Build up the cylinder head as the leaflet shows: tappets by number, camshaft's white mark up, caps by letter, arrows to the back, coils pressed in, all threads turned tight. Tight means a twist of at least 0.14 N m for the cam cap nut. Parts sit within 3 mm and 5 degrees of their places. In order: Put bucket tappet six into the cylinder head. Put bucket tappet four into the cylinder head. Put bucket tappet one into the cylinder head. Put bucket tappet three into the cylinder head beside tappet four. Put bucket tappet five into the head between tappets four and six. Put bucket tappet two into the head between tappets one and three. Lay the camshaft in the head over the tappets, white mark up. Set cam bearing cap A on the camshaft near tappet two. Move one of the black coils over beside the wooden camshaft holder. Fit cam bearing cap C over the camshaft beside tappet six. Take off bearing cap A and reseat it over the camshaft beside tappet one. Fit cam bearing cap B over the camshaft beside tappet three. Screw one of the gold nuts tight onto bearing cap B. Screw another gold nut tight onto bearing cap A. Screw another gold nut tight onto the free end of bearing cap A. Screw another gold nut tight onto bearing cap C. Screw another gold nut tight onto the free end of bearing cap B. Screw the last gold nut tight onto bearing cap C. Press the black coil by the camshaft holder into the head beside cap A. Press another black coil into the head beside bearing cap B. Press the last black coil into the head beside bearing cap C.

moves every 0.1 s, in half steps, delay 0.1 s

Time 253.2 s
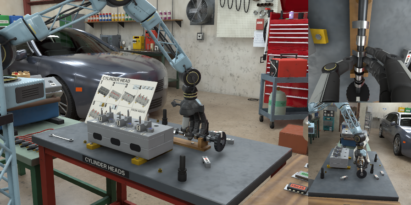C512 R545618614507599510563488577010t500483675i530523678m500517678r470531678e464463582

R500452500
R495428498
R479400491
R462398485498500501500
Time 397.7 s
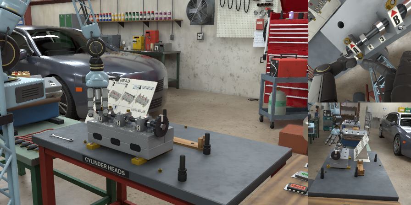C512 R439586611500600504516504401013t500480658i530622659m500517660r470625657e400409592

hold
hold
R517500482
R534498471
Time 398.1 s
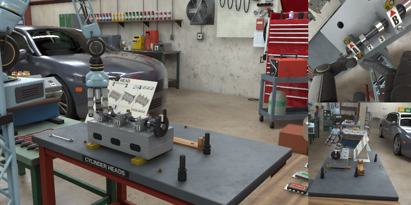C512 R439586610500600504516504401014t500481658i530622659m500518660r470625657e400409592

R544498497
R545502525
R507506538t500508497
R462500533t500503499
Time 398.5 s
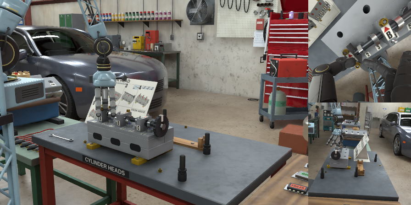C512 R446586611500600504516504401016t500478659i530622659m500518660r470625657e403410592

R444496501t500501500
R452500468m500495498
R494502459m500492497
R537500468m500497499
